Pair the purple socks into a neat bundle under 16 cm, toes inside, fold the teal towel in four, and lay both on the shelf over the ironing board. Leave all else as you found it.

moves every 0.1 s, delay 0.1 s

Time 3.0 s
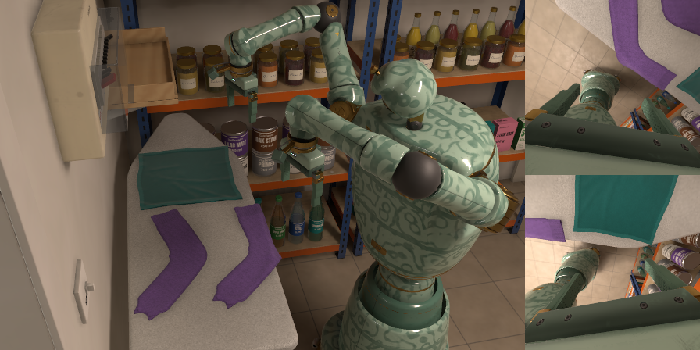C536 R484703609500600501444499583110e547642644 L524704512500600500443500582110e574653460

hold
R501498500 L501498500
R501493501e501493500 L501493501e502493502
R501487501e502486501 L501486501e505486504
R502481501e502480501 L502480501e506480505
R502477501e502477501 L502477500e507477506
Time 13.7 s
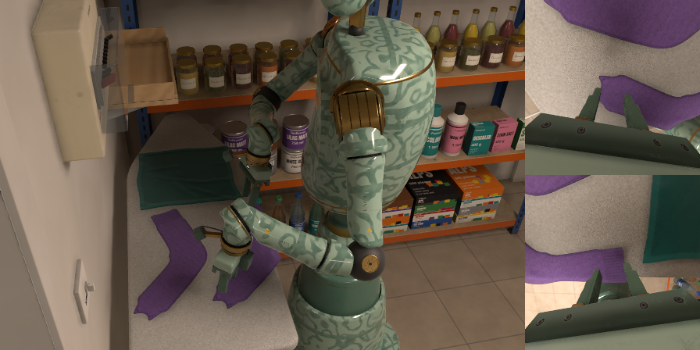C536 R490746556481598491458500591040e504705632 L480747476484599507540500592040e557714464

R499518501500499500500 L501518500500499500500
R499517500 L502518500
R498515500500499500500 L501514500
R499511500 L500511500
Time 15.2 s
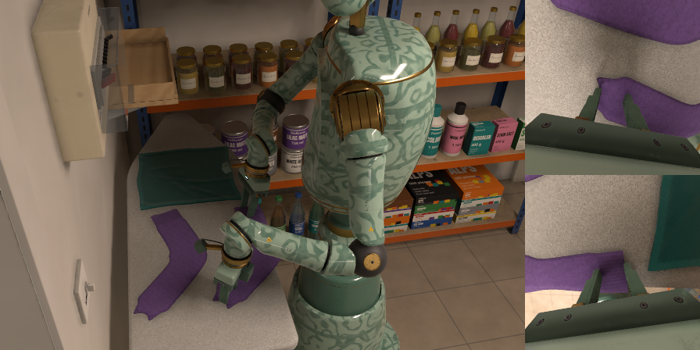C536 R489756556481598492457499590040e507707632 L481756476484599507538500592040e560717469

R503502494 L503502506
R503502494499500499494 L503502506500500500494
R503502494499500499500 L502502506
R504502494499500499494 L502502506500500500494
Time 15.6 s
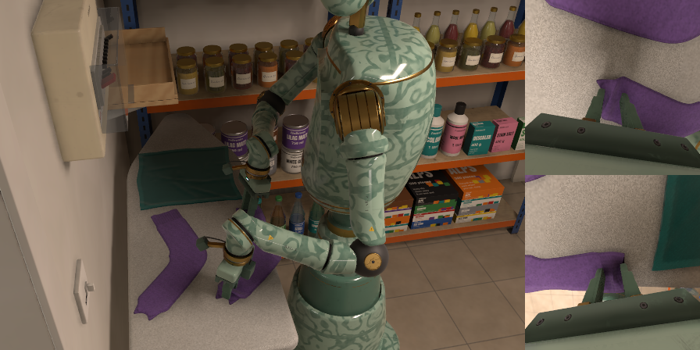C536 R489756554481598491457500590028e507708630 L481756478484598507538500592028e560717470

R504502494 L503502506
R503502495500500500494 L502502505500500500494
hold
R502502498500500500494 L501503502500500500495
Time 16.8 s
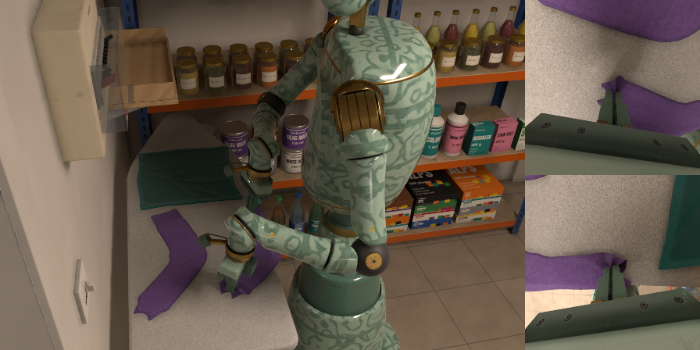C536 R491756552481598491457500590003e507708629 L482756480484598507538500592004e561717471

L500502499500500500504
hold
R500503500500500500504
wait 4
R494495499 L498492500499498500500
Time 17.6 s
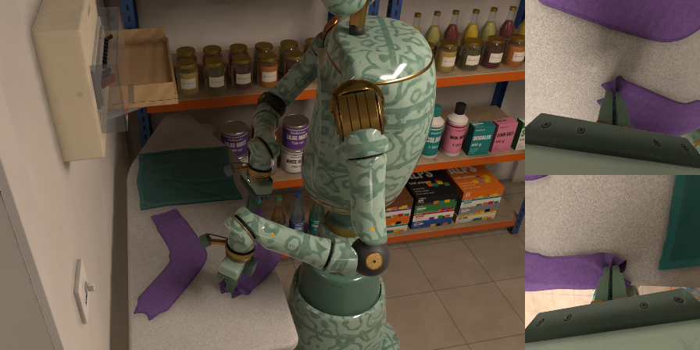C536 R491756552481598491457500590003e507708629 L482756480484598507538500592004e561717470

R487487498501501499500 L495482501499496499500
R477479496 L490472501500493499500
R469476495500499500500 L486468500500491498500
R462482493500498500500 L481473498499488497500e466490484
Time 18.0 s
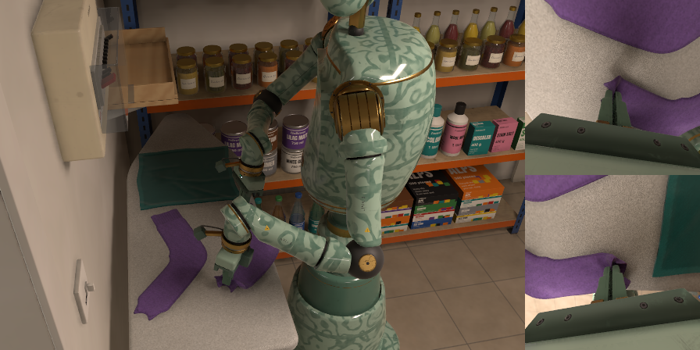C536 R482749551482598491457500590003e502703626 L479746480484599505530500595004e554715465

R457490492500497500500 L476482497499486496500e462490488
R453496492500496500500 L472489495499485495500e461489491
R452498492499495501500 L471492494500485495500e462486491
R452499492499495501500 L471493495500485495500e463480488
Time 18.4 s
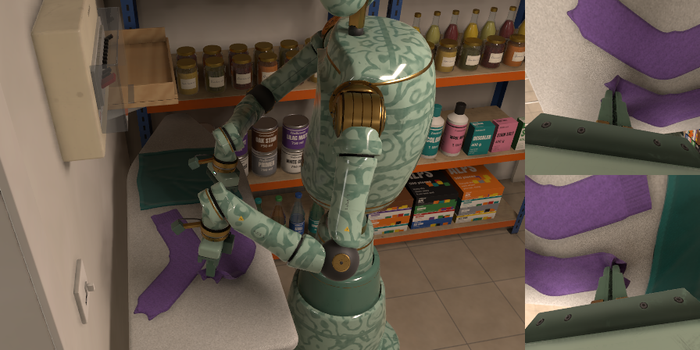C536 R463746547483598491452500588003e497697620 L467741478491600501510500600004e538710461

R453499492500495501500 L472493495500485495500e464479489
R452500492500496501500 L472492494500485495500e465483496
R454502492499496502500 L472493494501485496500e468487503
R461508493497497505500 L476493496500489497500e474489505
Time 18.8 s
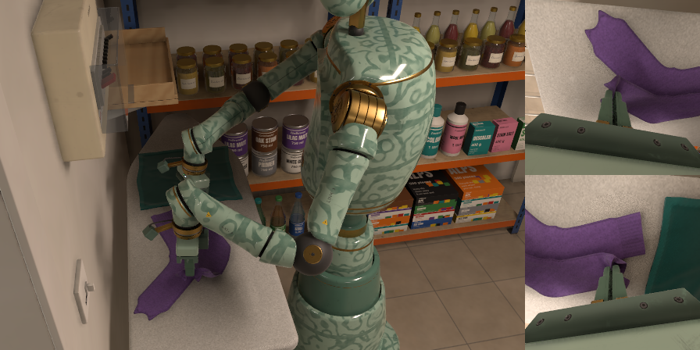C536 R444747544484598490447500585003e494689609 L455738476499600500488500599004e523702458

R469513495496498507500 L482492497500493498500e480489501
R480515497496499507500 L489494498e488490497
R489513499497499506500 L494496498e495492496
R496508499498499504500 L498498500
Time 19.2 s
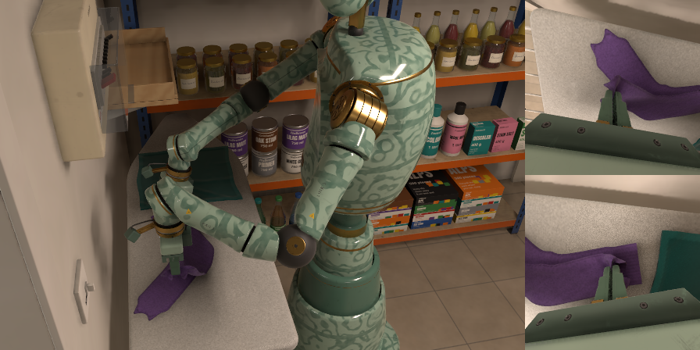C536 R434752542476596484445500584003e495687605 L450736475501600500482500598004e517698458

hold
hold
hold
hold
R500500500 L495499498
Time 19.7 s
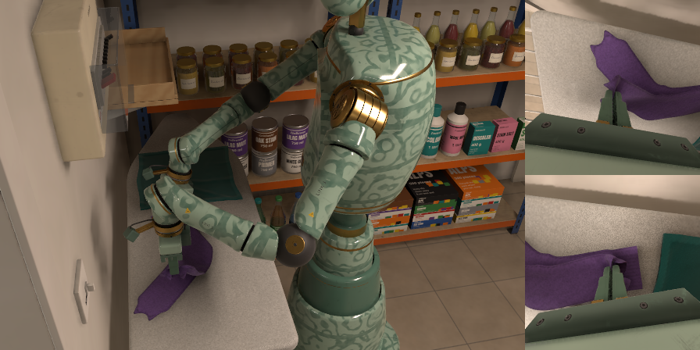C536 R434753542475595484445500583003e495688605 L450736475501600500482500598004e517698458

L489499497
R499499500 L486500496
L486500496
L492499497
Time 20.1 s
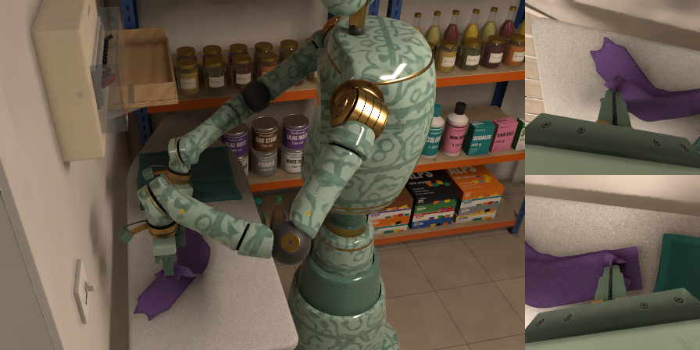C536 R433753542475595484445500583003e495687605 L445736474501600500482500598004e513697461

R500500500500500500523
hold
hold
hold
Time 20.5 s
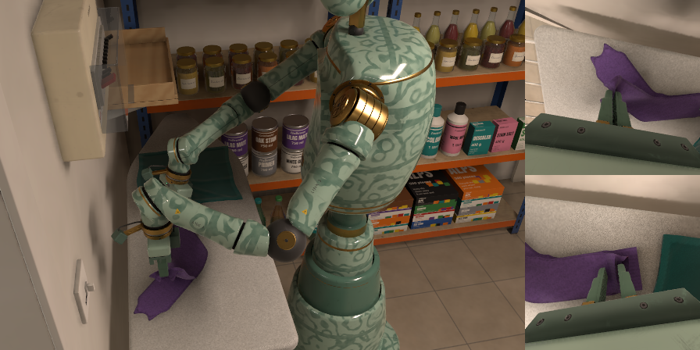C536 R433753542475595484445500583026e495687604 L444735473501600500482500598004e513697461

R500498500 L500499502
R501492500 L501497512500499501500
R501485500 L502494523500499503500
R500478501 L503490535499499504500
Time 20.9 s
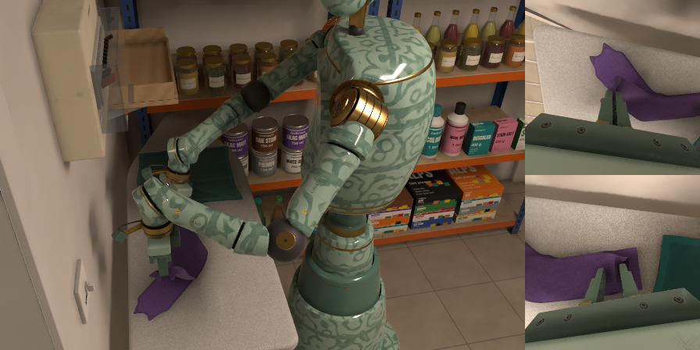C536 R433751542475595484445500583026e494687605 L444735476500600500482500598004e513697461

R501475503500501500514 L504488543499499504500e495503508
R505483513499503500500 L504488546500499504500e493504511
R510493525499505501500 L503490546500499504500e491503512
R515498538499507502500 L502494547500497504500e489503515
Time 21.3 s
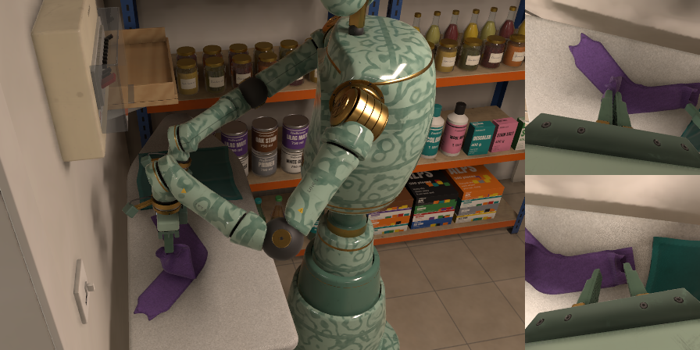C536 R435743545474595484447500585040e493689614 L445730493493600499480500598004e510699465

R518498546499509502500 L501499548499494504500e487501515
R520498549499510502500 L499506547499492503500e486501517
R520498550499510502500 L497513544500492503500
R520498550499510502500 L495521541500492502500
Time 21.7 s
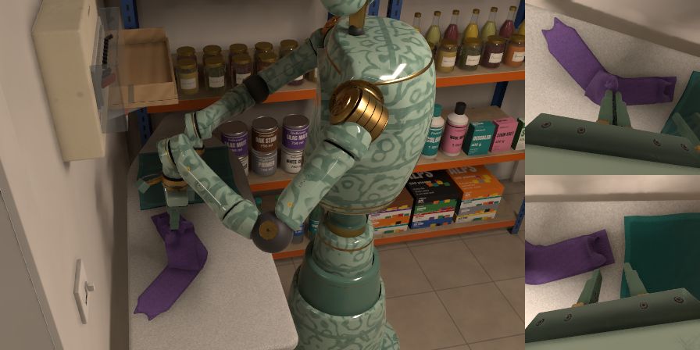C536 R442742564468594486458500591040e496696637 L445731513488599496472501596004e504700473

R519499550499510502500 L494527537500494502500
R520499550499511502500e519502548 L492533532500496501500
R520499549499510502500 L492535528500497501500
R516499540500508502500 L492529522
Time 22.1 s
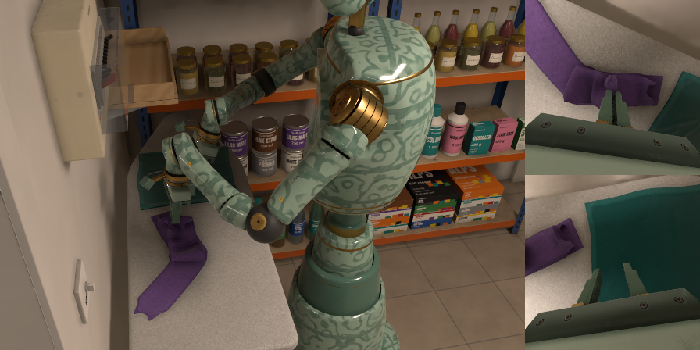C536 R450741584462592489472500596040e504697657 L442743528488599495464500593004e502705487

R512499529500506501500 L495522515
R507499516 L497512507
L499504502501499500525
hold
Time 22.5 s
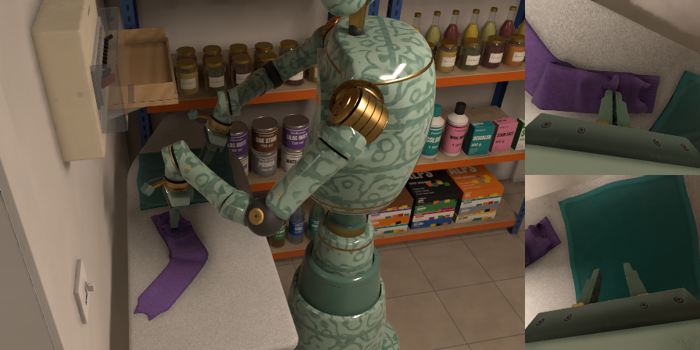C536 R454741595460591491479500598040e508697664 L440751534487599495463500593004e502706491

L500500499500500500500
hold
R500500500
hold
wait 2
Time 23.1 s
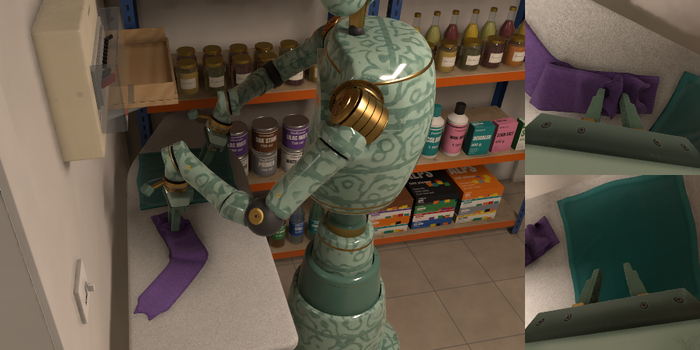C536 R454741595461591491478500598040e508697664 L440751533487599495463500593029e502706491

L501492500
L501484500
L500476500
L500474498500500500512
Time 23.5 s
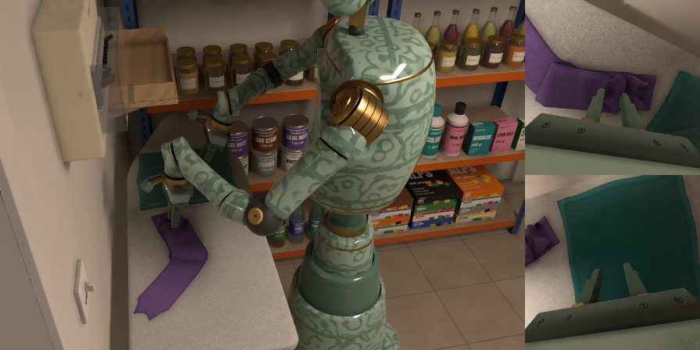C536 R454741595461591491478500598040e508697664 L440745533487599495463500593029e501705490

L499483488500503500500
L499495474500507500500
L498502460500511500500
L497504451500513501500
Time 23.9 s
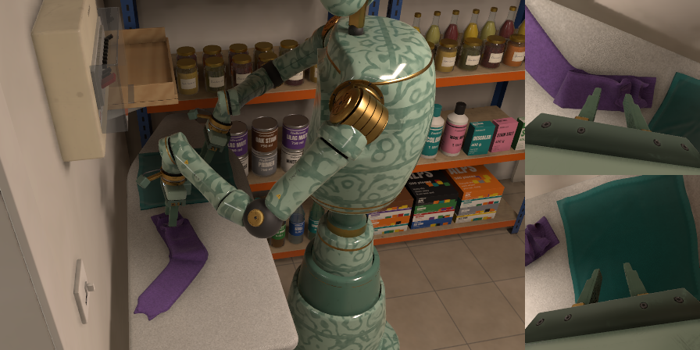C536 R454741595461591491478500598040e508697664 L439742524486599496471500596041e502703483

L496504448500514501500
L496504447499514501500
L495503447499514501500e515494472
L496503447500514501500e515494475
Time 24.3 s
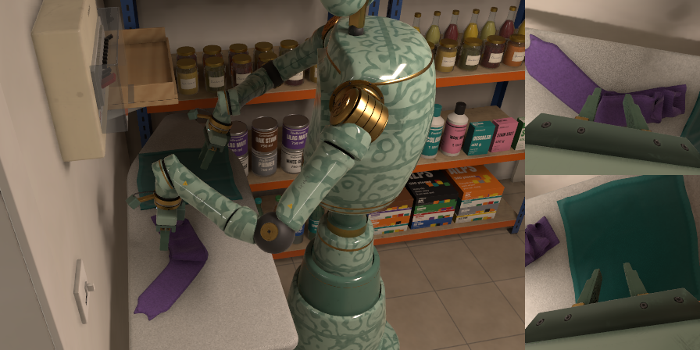C536 R454741595461591491478500598040e508697664 L437743502484599499491500600041e509701469

L496503447500514501500
L496504447500514501500
L496503448499515501500
L496503449499514501500
